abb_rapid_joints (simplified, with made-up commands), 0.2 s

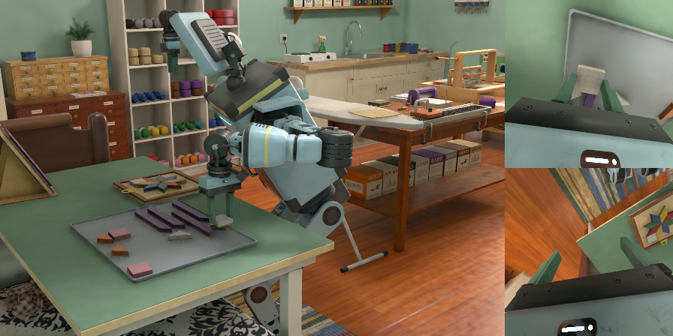R joints 52 128 17 108 140 -110 26, 292 -403 1196, 0 0 -100, 0 100 0, 110. L joints 113 104 -77 131 94 -92 -43, 315 470 888, 0 0 -100, 94 34 0, 46. Torso joints 338. Base. Camera 646 1889 1455, -28 -92 -28, -96 29 -1
T_ROB_R: MoveAbsJ [51.6,128.0,17.0,107.9,139.6,-109.6,26.0], v10, fine, tool0;
T_ROB_R: g_MoveTo 110.0;
T_ROB_L: MoveAbsJ [112.8,103.6,-77.1,130.5,94.0,-91.8,-43.0], v10, fine, tool0;
T_ROB_L: g_MoveTo 46.3;
Set_torso [338.3];
Set_base [0.0,0.0,0.0];

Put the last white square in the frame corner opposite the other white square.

T_ROB_L: MoveAbsJ [112.9,95.6,-72.7,135.1,96.5,-95.4,-30.4], v300, fine, tool0;
T_ROB_L: g_MoveTo 43.2;
Set_base [0.0,0.1,0.0];
